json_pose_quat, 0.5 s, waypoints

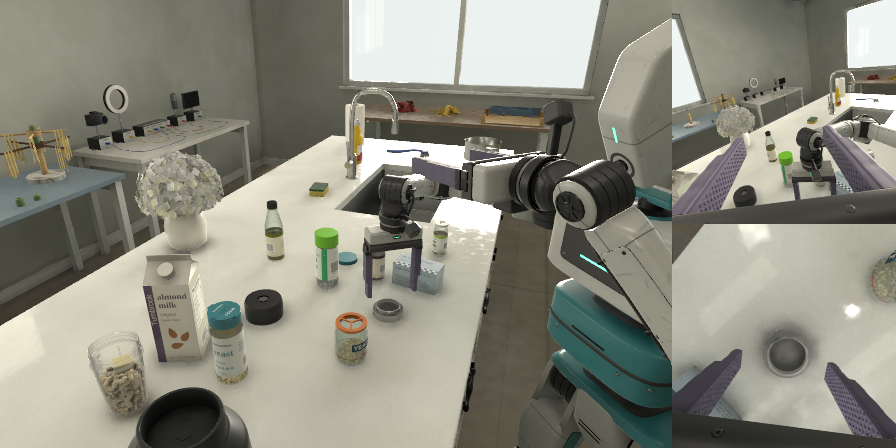R 410 -332 76, 0 0 -100, 100 -6 0, 106. L 445 -63 478, 9 -99 -12, -100 -9 0, 98. Base. Camera 818 551 686, -26 -87 -41, -96 30 -1
{"right": {"position": [0.410, -0.332, 0.076], "rotation": [0.001, -0.729, -0.685, 0.001], "gripper": 0.106}, "left": {"position": [0.445, -0.063, 0.478], "rotation": [0.446, 0.554, -0.504, 0.490], "gripper": 0.098}, "base": [0.000, 0.000, 0.000]}

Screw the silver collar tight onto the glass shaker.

{"right": {"position": [0.415, -0.332, 0.017], "rotation": [-0.003, -0.729, -0.684, 0.001]}, "left": {"position": [0.445, -0.064, 0.478], "rotation": [0.446, 0.555, -0.504, 0.489]}}
